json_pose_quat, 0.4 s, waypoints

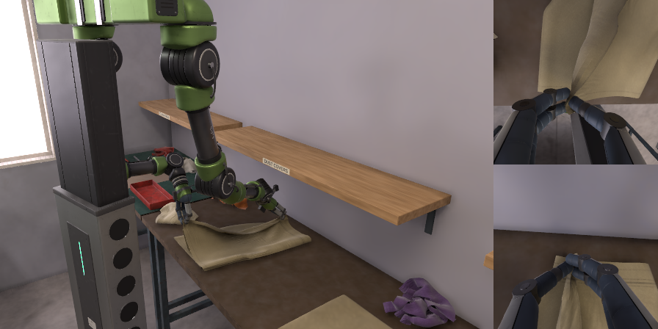R 648 -144 841, 65 -28 -71, -22 -96 18, 0, tips 0 -12 143, 12 -5 144, -12 1 146. L 284 68 886, -3 -14 -99, -29 -95 14, 0, tips 0 -2 142, 12 -16 145, -12 -16 145. Base. Camera -619 -1000 1607, 72 61 -33, 64 -77 0
{"right": {"position": [0.648, -0.144, 0.841], "rotation": [0.123, 0.922, -0.069, 0.361], "gripper": 0.000, "thumb": [0.000, -0.012, 0.143], "index": [0.012, -0.005, 0.144], "middle": [-0.012, 0.001, 0.146]}, "left": {"position": [0.284, 0.068, 0.886], "rotation": [0.072, 0.986, -0.148, -0.005], "gripper": 0.000, "thumb": [0.000, -0.002, 0.142], "index": [0.012, -0.016, 0.145], "middle": [-0.012, -0.016, 0.145]}, "base": [0.000, 0.000, 0.000]}

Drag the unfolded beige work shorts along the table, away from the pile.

{"right": {"position": [0.653, -0.137, 0.824], "rotation": [0.122, 0.922, -0.069, 0.362], "thumb": [0.000, -0.008, 0.142], "index": [0.012, -0.009, 0.142], "middle": [-0.012, -0.006, 0.143]}, "left": {"position": [0.294, 0.103, 0.837], "rotation": [0.070, 0.987, -0.148, -0.005], "thumb": [0.000, -0.017, 0.132], "index": [0.012, -0.001, 0.139], "middle": [-0.012, -0.003, 0.140]}}
